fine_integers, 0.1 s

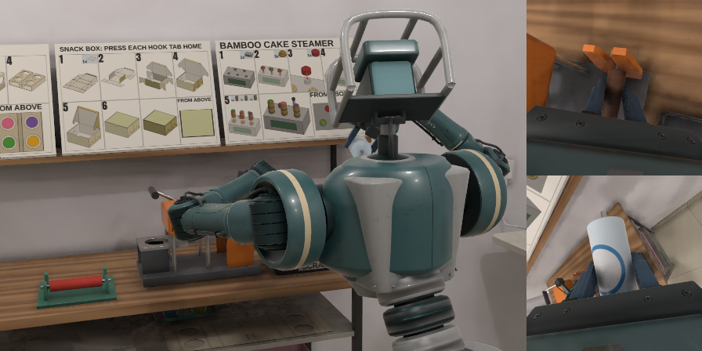R 485 -243 308, 64 11 -76, -43 -77 -47, 51. L 618 72 91, 55 21 -81, -17 -92 -36, 27. Base. Camera -1021 777 582, 88 -43 -19, -44 -90 -2
48506,-24288,30778,-25350,8489,-8663,5129,61751,7201,9089,-27041,3791,-7698,2651,0,0,0

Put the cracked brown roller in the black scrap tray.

48468,-24281,30868,-25341,8484,-8676,4154,61682,7168,9102,-27050,3792,-7702,13,-4,4,0
